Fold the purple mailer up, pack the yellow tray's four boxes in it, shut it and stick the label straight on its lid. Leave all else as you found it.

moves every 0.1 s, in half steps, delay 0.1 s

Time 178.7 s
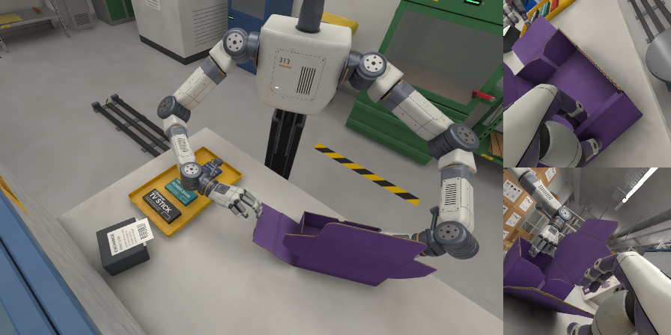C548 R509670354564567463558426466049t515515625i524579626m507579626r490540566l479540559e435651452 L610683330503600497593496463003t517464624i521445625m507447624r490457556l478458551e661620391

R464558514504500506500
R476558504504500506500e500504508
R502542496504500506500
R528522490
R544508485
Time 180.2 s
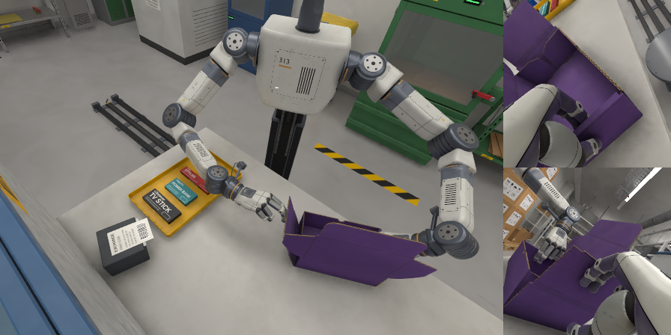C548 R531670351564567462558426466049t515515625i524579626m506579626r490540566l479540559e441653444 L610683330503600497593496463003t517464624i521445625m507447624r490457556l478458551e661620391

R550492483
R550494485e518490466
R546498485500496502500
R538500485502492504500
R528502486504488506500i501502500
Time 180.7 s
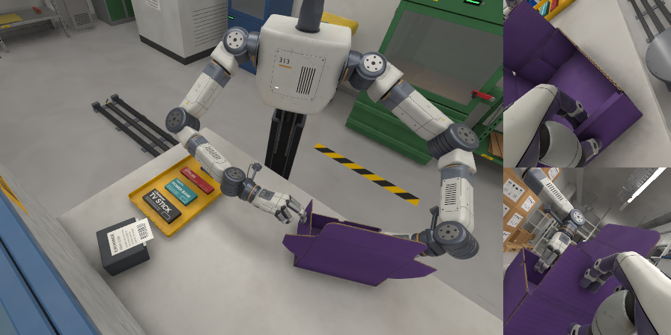C548 R544668348564568464559426467049t515515625i523578626m506579626r490540566l479540559e446652435 L610683330503600497593496463003t517464624i521445625m507447624r490457556l478458551e661620391

R522504486504486506500
R524506488504486506500
R522508488502486506500i501504500
R522512488502486508500i501505500
R520514488504486508500
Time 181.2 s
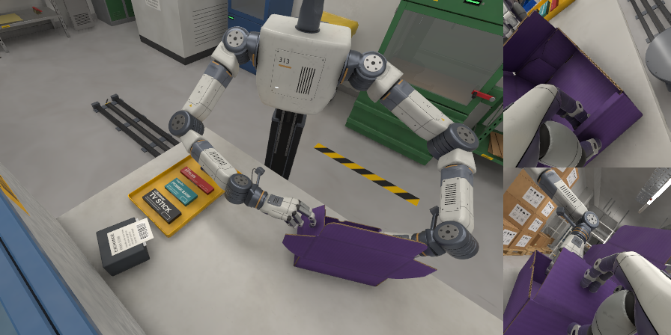C548 R550669346564572473566430473049t515515625i524577625m506579626r490540566l479540559e451649427 L610683330503600497593496463003t517464624i521445625m507447624r490457556l478458551e661620391

R518516488504486508500i500505500
R516520488502486506500
R514520488502486508500
R512520488502488508500i500499500
R510518490502490506500i500497500
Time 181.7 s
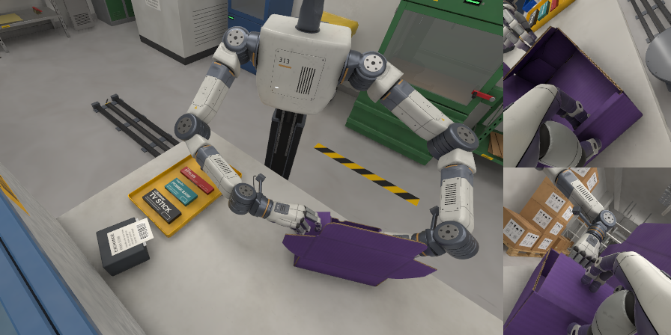C548 R553672345563576482573435480051t515515625i524582625m506579625r490540566l479540559e458647421 L610683330503600497593496463003t517464624i521445625m507447624r490457556l478458551e661620391

R506514492502494504500
Rm500501500
hold
hold
R506510496504500518500i500488500m500489501e492466478
R512514494508500534500e489434458
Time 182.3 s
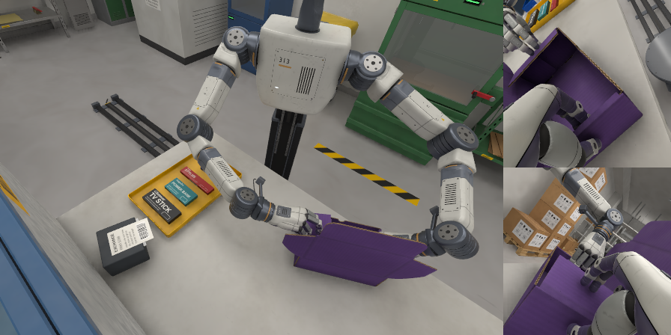C548 R554674344562578486576437483051t515514625i524580625m507579625r490540566l479540559e461646418 L610683330503600497593496463003t517464624i521445625m507447624r490457556l478458551e661620391

R512516494511500544500i500488500m500488500
R508520494511500546500t500508499i499500499m500498498r500501500
R504518494511500542500t500509499r500501499l500500499
R504518496509500538500t500511499i499499500m500498499r500501498
R502516496506500534500t500507500i500496500r500500498l500500498
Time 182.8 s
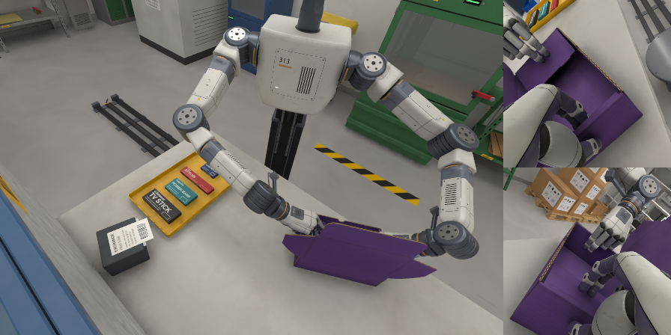C548 R555678344530595493593469479038t515518624i523570625m507572625r490540566l479540559e461627406 L610683330503600497593496463003t517464624i521445625m507447624r490457556l478458551e661620391

R500516496506500528500r500500498
R500516496506500526500
R498516496506500524500e530468480
R498512496504500518500e524472484
R498510496502500514500t500502499i499500500
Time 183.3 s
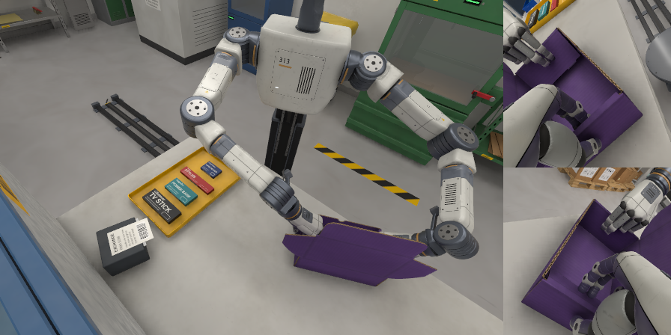C548 R554681344505600499597495478029t515524624i524567625m507569625r490540563l479540557e468616400 L610683330503600497593496463003t517464624i521445625m507447624r490457556l478458551e661620391

R498510496492500516500
R498512496480502516500i500499500
R500510498476502516500t500503500i500496500m500496500
R498510498474502516500t500503500
R500510496474502516500t500503500i500495500m500496499
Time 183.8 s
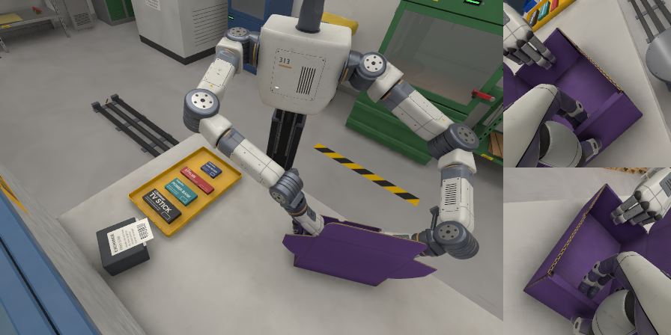C548 R553683344490599488597507476027t515526623i523568625m507568625r490540563l479540557e471608397 L610683330503600497593496463003t517464624i521445625m507447624r490457556l478458551e661620391

R500510496476502516500t500503500i500495499m499497499
R498508496480502514500i500495499m499497499e514474494
R498506496484500510500t500504499i500495499m500497499e510482496
R500506496490500506500t500505499i499494499m500497500r500500499
Rt500506499m500497500l500500499
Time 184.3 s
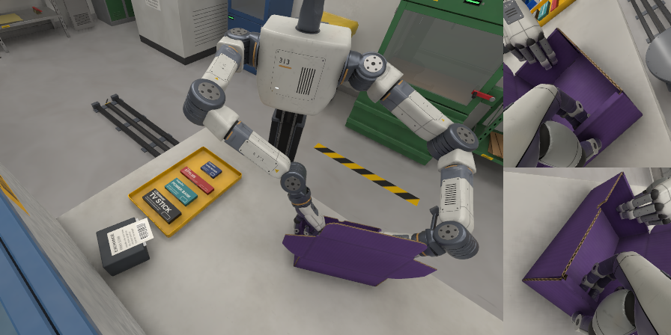C548 R553684343478593470595514473020t515529624i524565625m506564624r490540563l479540557e474601396 L610683330503600497593497463003t517464624i521445625m507447624r490457556l478458551e661621391

Rt500508498i499493499m500496499r500501498
Rt501509498l500500498
Rt501510497i499493498m500496498r500501498
Rt501511497m500495498
Rt501513496i499492497
hold
R496506494502500500500t501515496i499491498m500494498
R496504496500498494500t501516495l500501500
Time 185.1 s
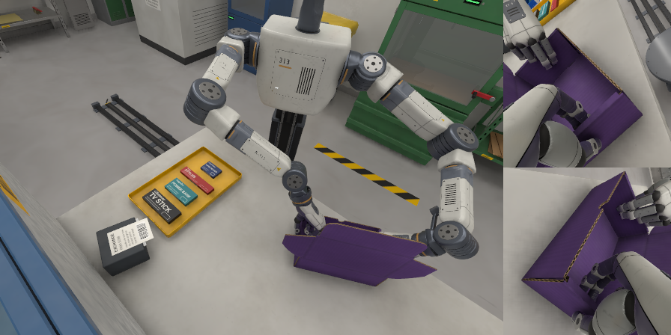C548 R553684343477591467595514473018t515530624i524564625m506563624r490541560l478540555e474601396 L610683330503600497593497463003t517464624i521445625m507447624r490457556l478458551e661621391

R496504496500494488500i498490497m499493497
R496504496498494486500t502517494m499492496l500501499
R496502496498494484500t502520493i498486496m499490496r500500499
R498502498498492484500
R498502496498494486500t502521493i498486496m500490497
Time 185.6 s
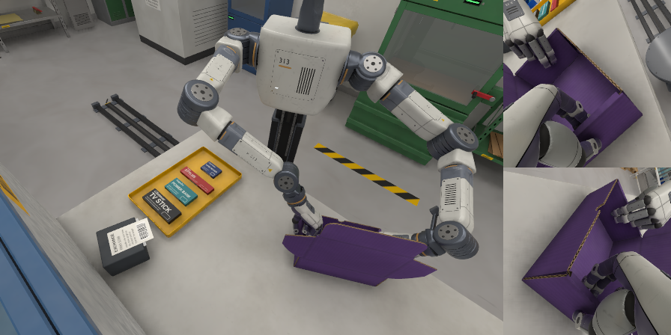C548 R552684343487592464597504476016t516532623i524563625m506562624r490542560l478541554e468603398 L610683330503600497593496463003t517464624i521445625m507447624r490457556l478458551e661621391

R500502496498496490500t502522492i498485495m500490496r499500499
hold
R502502496t502524491i497484494m499489495r500501499l501500499
hold
Rt502519493i498488496m499491496l500500499
Rt501507498i500496499m500497499r500499500l499500500
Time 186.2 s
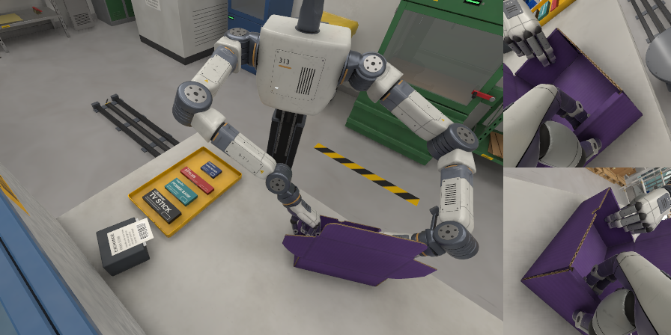C548 R552683343495593462598497480015t516532623i524562626m506560624r490542558l478541553e465605399 L610683330503600497593496463003t517464624i521445625m507447624r490457556l478458551e661621391

Rt501500500i501500500m501500500
Rl500500501
Rt500501500
R502504496502502506500
R502506496504506512500e520486492
R504506496504508518500t500503499 Le498500498
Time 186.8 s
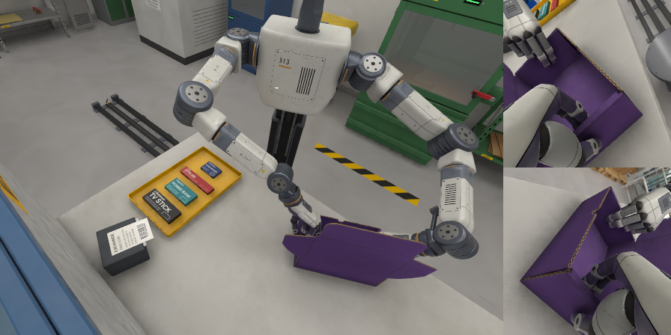C548 R552683343494593463598498479018t516529624i525564626m507561625r490541559l478541554e465604399 L610683330503600497593496463003t517464624i521445625m507447624r490457556l478458551e661621391

R504508494504508520500t500504499
R502508494504506518500i500498500
R502506494504506514500t500505499
hold
Rt500506498i499497499m500498499
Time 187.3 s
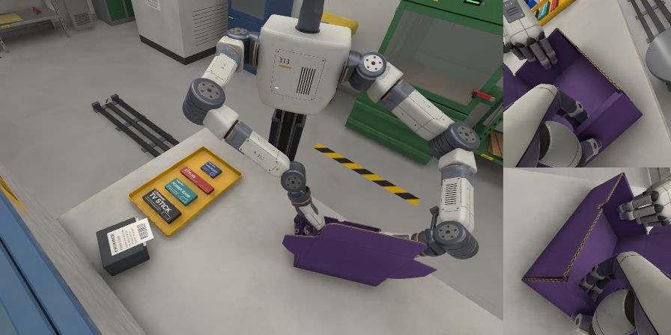C548 R553684343478592466595513473019t516529624i525564626m507562625r490541559l478541554e473601396 L610683330503600497593496463003t517464624i521445625m507447624r490457556l478458551e661620391

R498506496t500507498
Rt500508498
Rt499505499i499495499m499499500r500499507l501498506
Rt501515496i498489497m499493498r500499505l501499504
Rt503528490i497483494m499487495r500500502l501500501
Rt504537484i496479492m499483492r500500497
Rt504536483l501501498
